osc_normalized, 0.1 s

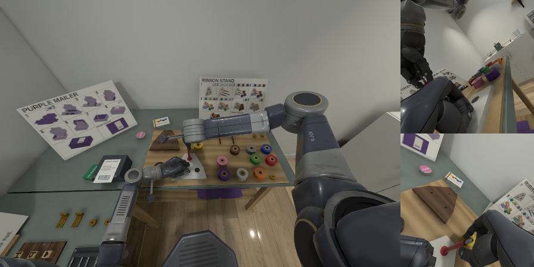R 501 -15 137, 0 -1 -100, 100 9 0, 7, tips 14 31 124, 15 62 126, 7 45 65, -10 42 58, -22 41 52. L 426 0 29, 17 -63 -76, -20 73 -65, 0, tips 21 -44 80, 17 -47 124, 6 -44 75, -10 -40 66, -23 -38 59. Base. Camera 109 -12 636, 67 -10 -73, -15 -99 0

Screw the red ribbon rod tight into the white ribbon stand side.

[-0.005, -0.001, -0.003, -0.002, 0.010, 0.271, 0.84, 0.000, 0.000, 0.000, 0.000, 0.000, 0.000, 0.000, -0.003, 0.024, 0.000, 0.000, 0.000, -0.007, 0.002, -0.011, 0.000, 0.000, 0.000, 0.000, 0.000, 0.000, 1.00, 0.000, 0.000, 0.000, 0.000, 0.000, 0.000, 0.000, 0.000, 0.000, 0.000, 0.000, 0.000, 0.000, 0.000, 0.000, 0.000, 0.000, 0.000]
